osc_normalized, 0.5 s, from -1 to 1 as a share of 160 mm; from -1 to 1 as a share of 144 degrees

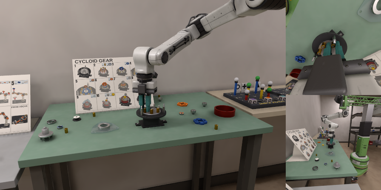R 577 334 81, 0 0 -100, 54 84 0, 17. Base. Camera -263 546 389, 93 -23 -28, -24 -97 -1

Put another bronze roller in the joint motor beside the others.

[0.011, -0.010, 0.335, 0.003, 0.003, -0.007, 0.32, 0.000, 0.000, 0.000]
